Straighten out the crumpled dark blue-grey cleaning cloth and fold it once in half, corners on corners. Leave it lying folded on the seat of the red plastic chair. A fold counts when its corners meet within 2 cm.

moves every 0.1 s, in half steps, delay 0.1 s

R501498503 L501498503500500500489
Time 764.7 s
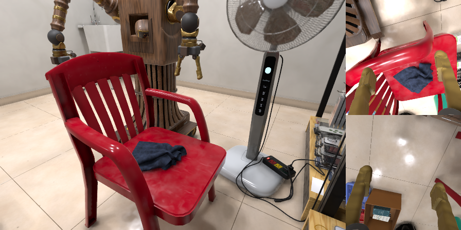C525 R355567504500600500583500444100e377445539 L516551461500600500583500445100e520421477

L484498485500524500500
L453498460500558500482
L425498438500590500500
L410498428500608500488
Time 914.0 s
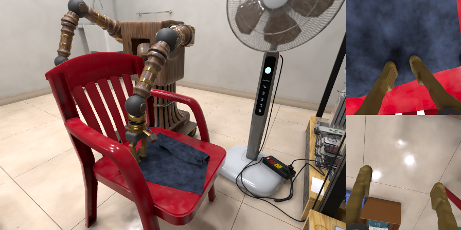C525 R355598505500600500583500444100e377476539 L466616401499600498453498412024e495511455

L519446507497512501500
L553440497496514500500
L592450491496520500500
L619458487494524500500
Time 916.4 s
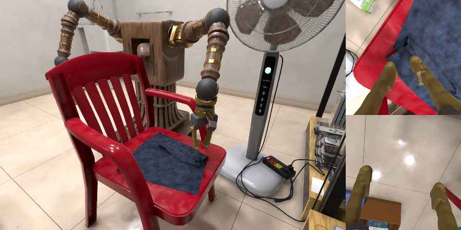C525 R355598504500600500583500444100e377476539 L525602398496600494407494464024e544495458

L539520520508544497500
L538518519508544497500
L538518519506540496500
L527512513503530497500
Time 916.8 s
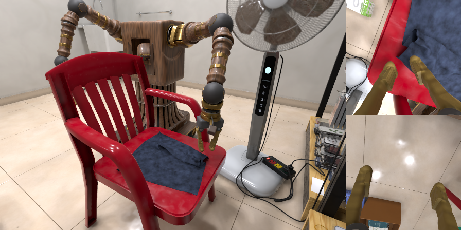C525 R355598504500600500583500444100e377476539 L531605401497600499401497487024e548499458

hold
L507500505
hold
hold
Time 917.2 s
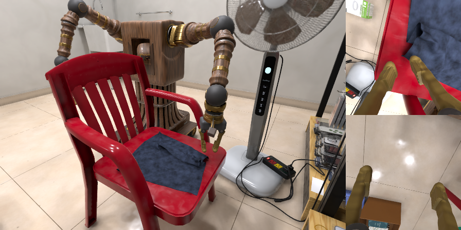C525 R355598504500600500583500444100e377476539 L534607402498600500400498498024e549501459

hold
L503514503
L504532501
L504544501
L502546501
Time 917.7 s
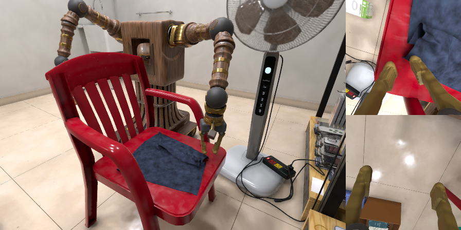C525 R355598504500600500583500444100e377476539 L534610401498600500400498498024e549502458

L501540503
L501532503500500500492
L501520503
L502510501500500500492
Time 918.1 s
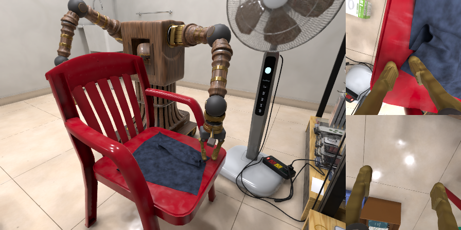C525 R355598504500600500583500444100e377476539 L534617401498600501400498498016e546508457

L504506501
L504504501500500500494
L503504503500500500494
L504502506501500498495
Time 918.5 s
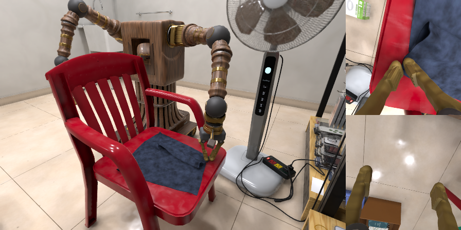C525 R355598505500600500583500444100e377476539 L534617401497600500400497498003e546509457

L503502508
L505500509
L506494511
L508486512
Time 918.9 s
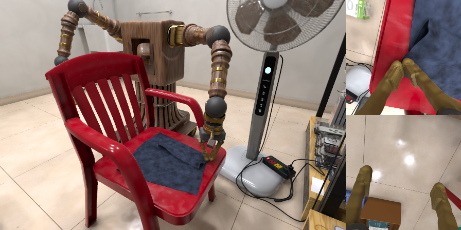C525 R355598505500600500583500444100e377476539 L534617401497600500400497498000e546509457

L510478513
L508472512
L508470512
L508472512
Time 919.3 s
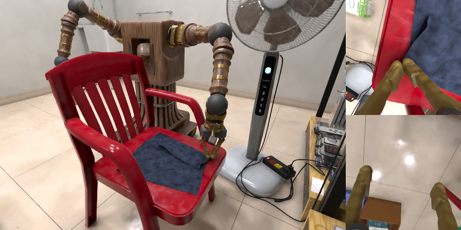C525 R355598504500600500583500444100e377476539 L535615402498600501400498498001e547507457

L507478509
hold
hold
hold
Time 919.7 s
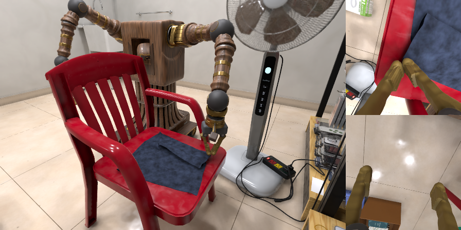C525 R355598504500600500583500444100e377476539 L536612403498600501400498498001e549504458

hold
hold
hold
hold
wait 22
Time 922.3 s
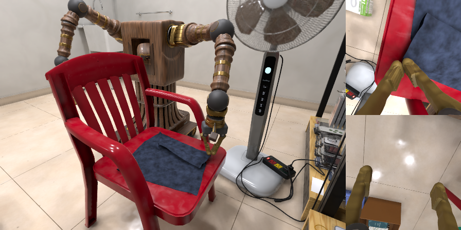C525 R355598504500600500583500444100e377476539 L536612403498600501400498498001e549504458

hold
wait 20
L508496518504492501500
L515498534508484501500
L521498545514476501500
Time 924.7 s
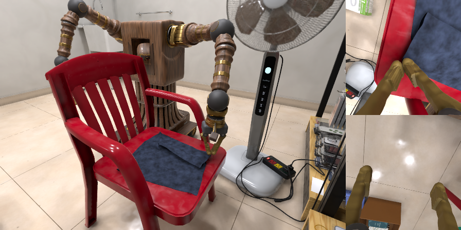C525 R355598504500600500583500444100e377476539 L536612404497600502400498496001e550504458

L524498548516474502500
L524500548516474502500
L521500549516474502500
L520502549514476501500
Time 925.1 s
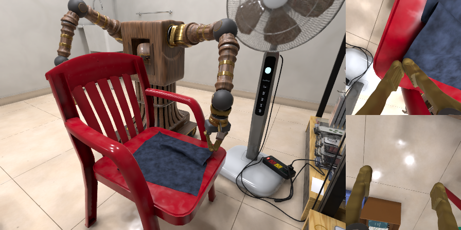C525 R355598504500600500583500444100e377476539 L540612411495599510402497482000e553503460

L518502546514478503500
L518504546514478503500
L517506543514478503500
L515506543514480503500
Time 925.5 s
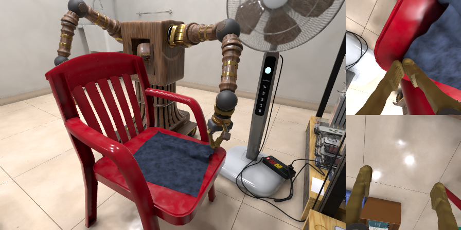C525 R355598504500600500583500444100e377476539 L542614418492598516405498470000e556503462

L514504540511480504500
L512502530507486503500
hold
L503496510502496501500
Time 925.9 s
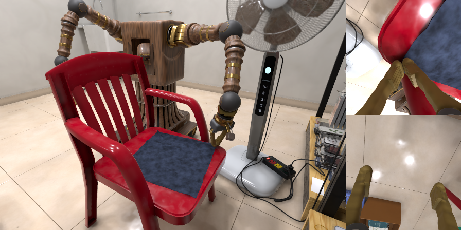C525 R355598504500600500583500444100e377476539 L544615423489597521408498461000e559505463

hold
hold
hold
hold
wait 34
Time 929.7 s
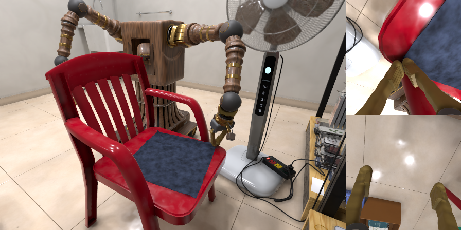C525 R355598504500600500583500444100e377476539 L544615424488597522408498460000e560505464

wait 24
L494468487495488502500
L486440471490476503500
L479418460485466505500
L479414455485462505500e510464513
L479418455484460507500e508468512
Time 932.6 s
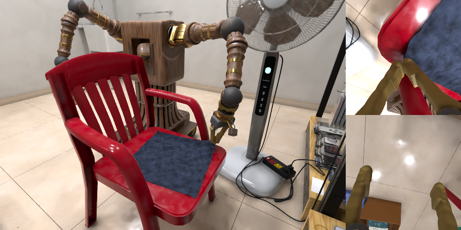C525 R355598504500600500583500444100e377476539 L542608420485597517413495451000e562501465

L478424453484458507500
L475428449482456508500
L474432445482456508500
L473438442480454507500
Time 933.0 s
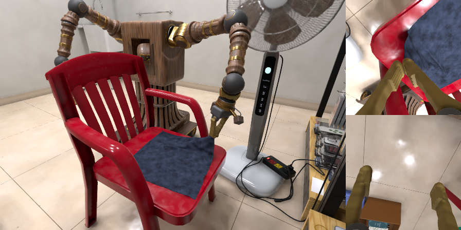C525 R355598504500600500583500444100e377476539 L539597412479598504426487434000e565495469

L474442440482454508500
L474448440480454507500
L476454441480454507500
L475462443480454507500
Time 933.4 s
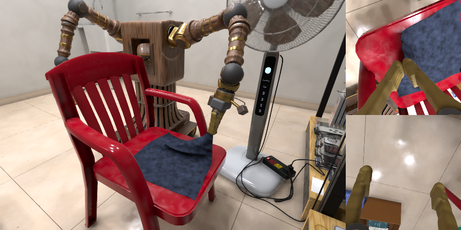C525 R355598504500600500583500444100e377476539 L534588402476596488445477420000e563489470

L475472443479452509500
L475484443481452510500
L473494442479454509500
L473506442480454507500
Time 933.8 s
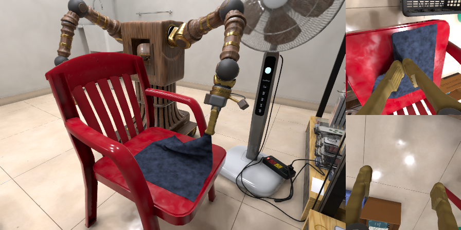C525 R355598504500600500583500444100e377476539 L530584392477593472468466412000e559485468

L473518442480454507500
L473528442480454507500
L473536442479454509500
L472540440479452509500
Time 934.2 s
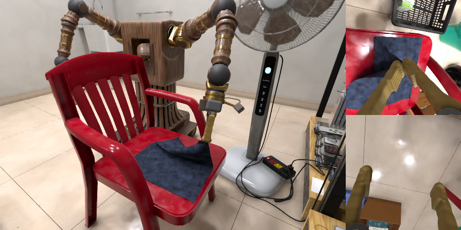C525 R355598504500600500583500444100e377476539 L526586383482589458492456411000e549485462

L472546440479454509500
L473548442482456508500
L476552447483460506500
L478554453485466505500
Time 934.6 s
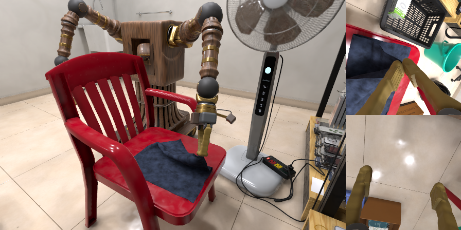C525 R355598504500600500583500444100e377476539 L522593373491583445517447417000e534491456

L480556458488474504500
L481560460490478505500
L482562463492480503500
L486546475
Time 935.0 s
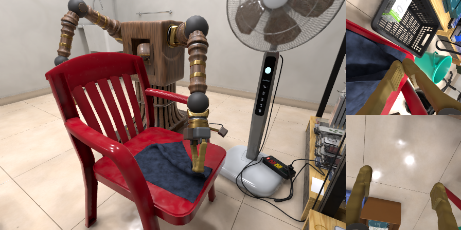C525 R355598504500600500583500444100e377476539 L518602365498579439531442424000e522502452

L492526488
hold
hold
L501496503498500499500
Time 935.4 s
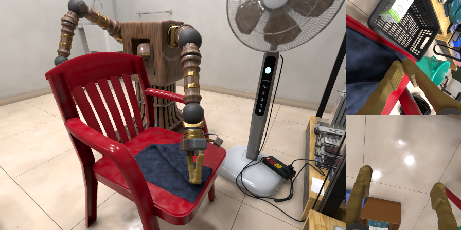C525 R355597504500600500583500444100e377476539 L516609361501578437536441427000e517511451

hold
hold
L498500488491504496500
L492506476481510493500
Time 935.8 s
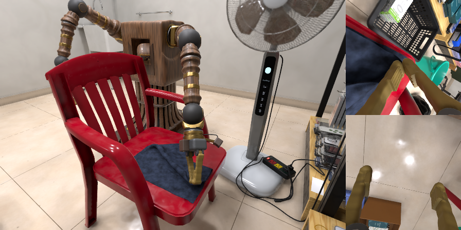C525 R355598504500600500583500444100e377476539 L516609361501578437536441428000e517512451

L490510466478514491500
L487512463478514491500
L487514467483510493500
L491514475
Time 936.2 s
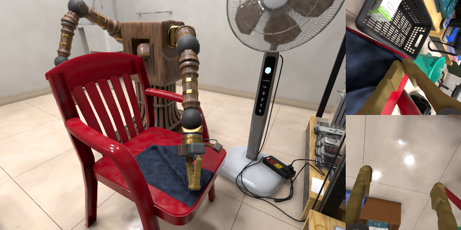C525 R355598504500600500583500444100e377476539 L515611356500571430530433432000e516519452

L496510488
hold
hold
hold
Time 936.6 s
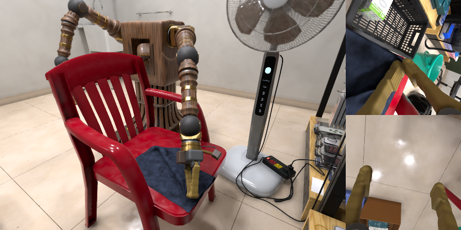C525 R355598504500600500583500444100e377476539 L514613352500568427527430434000e516528453

hold
hold
L506472522505504498500
L511450537512506496500
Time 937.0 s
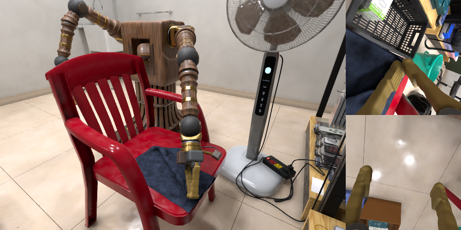C525 R355598504500600500583500444100e377476539 L514613352500568427527430434000e516528453

L517428550517510494500
L518424557520510493500
L521424562520512493500
L518426563522512494500
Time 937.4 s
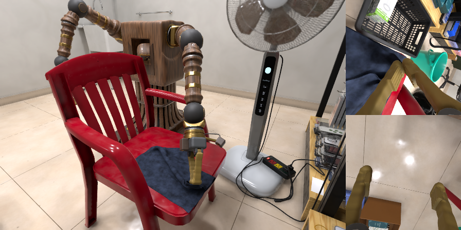C525 R355598504500600500583500444100e377476539 L516604358499574433521435427000e518512451

L519428566523512492500
L520430568523512492500
L520434570523512492500
L520436575523514490500
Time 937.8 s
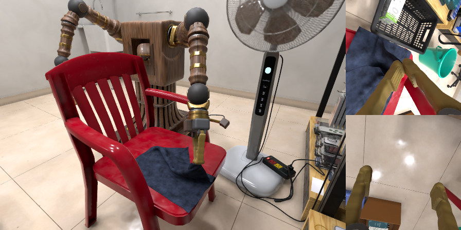C525 R355598504500600500583500444100e377476539 L519593368498581442514443419000e523494453

L521440577525514491500
L520440579525514491500
L522442580525512491500
L520442579524512492500
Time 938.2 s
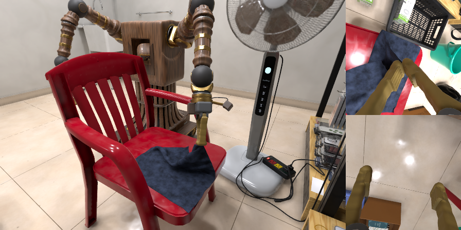C525 R355598504500600500583500444100e377476539 L522584379498588453505453412000e528480458

L520442579523512492500
L519444576523512492500
L516458558518510492500
hold
